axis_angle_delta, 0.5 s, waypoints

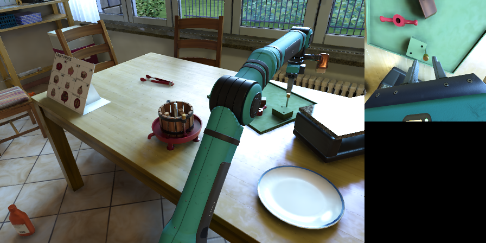R 934 301 913, 0 0 -100, 87 50 0, 34. Camera -28 -317 1431, 44 72 -54, 83 -56 -6

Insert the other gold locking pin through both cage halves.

position: 0.1 0.0 -3.0; rotation: -0.57 -0.81 0.12 0.6
